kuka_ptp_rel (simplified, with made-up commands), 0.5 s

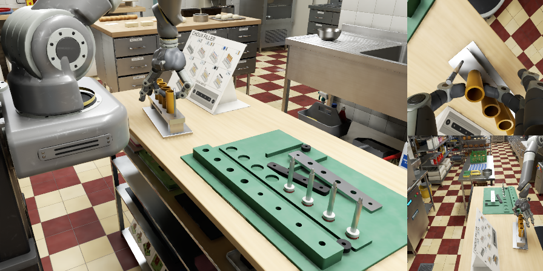R joints -17 49 37 97 -52 54 -74, 469 409 964, 0 2 -100, -65 76 2, 28, tips 0 -28 158, 30 95 177, 0 24 160, -30 98 176. Torso joints 869. Base. Camera -19 -650 1375, 46 78 -44, 86 -51 0

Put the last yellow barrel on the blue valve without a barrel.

PTP_REL {A1 2.24, A2 -2.85, A3 3.00, A4 0.20, A5 0.15, A6 3.90, A7 -2.73}
GRIP(48.6)
SET_thumb({thumb_x 0.0, thumb_y -9.1, thumb_z 1.2})
SET_index({index_x 0.0, index_y 22.1, index_z -13.1})
SET_middle({middle_x 0.0, middle_y 10.9, middle_z 0.6})
SET_ring({ring_x 0.0, ring_y 20.4, ring_z -13.2})
